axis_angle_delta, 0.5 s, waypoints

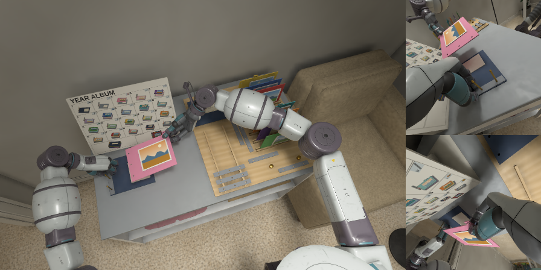R 797 292 147, -39 91 -16, 2 -16 -99, 0, tips 22 47 152, 30 65 154, 6 65 154. L 736 587 26, 0 -2 -100, -11 99 -2, 9, tips 21 -44 153, 30 -73 154, 6 -74 154. Base. Camera 320 239 1080, 43 -9 -90, -22 -98 0

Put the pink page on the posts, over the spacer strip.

right position: 0.0 0.0 0.0; rotation: 0.44 -0.90 0.04 0.5; thumb: 0.2 2.1 -0.8; index: -0.1 -1.3 -0.5; middle: 0.1 -0.8 -0.4
left position: 0.0 0.0 4.1; gripper: 1.3; thumb: 0.0 0.2 0.0; index: 0.0 -0.2 0.0; middle: 0.0 -0.1 0.0
base: 0.0 0.0 0.0
